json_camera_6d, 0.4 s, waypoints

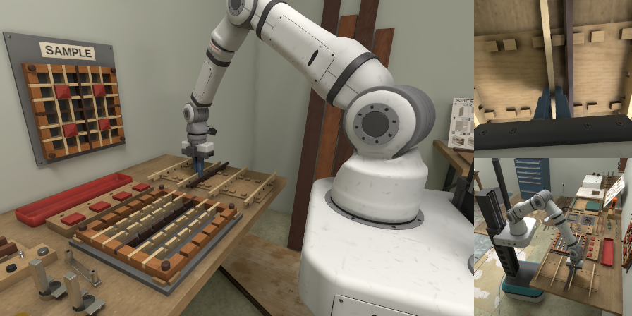R -141 58 908, -1 95 31, 89 16 -44, 7. Base. Camera 361, 1 -95 -31
{"arm": {"position": [-0.141, 0.058, 0.908], "rotation": [0.465, -0.273, 0.842, 0.885, 0.155, -0.438], "gripper": 0.007}, "base": [0.000, 0.000, 0.000]}

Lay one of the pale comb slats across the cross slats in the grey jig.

{"arm": {"position": [-0.140, 0.020, 0.882], "rotation": [0.467, -0.271, 0.842, 0.884, 0.158, -0.439], "gripper": 0.000}, "base": [0.001, 0.000, 0.001]}
